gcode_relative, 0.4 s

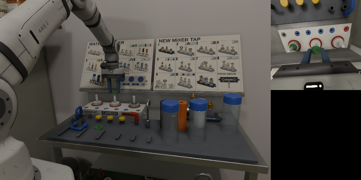R 716 75 107, 1 1 -100, -8 100 1, 33. Camera -92 -338 343, 91 33 -25, 33 -94 -4

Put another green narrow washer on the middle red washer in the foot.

G91 G1 X0.5 Y-0.3 Z-24.2 A0.0 B0.0 C0.0 S27.9
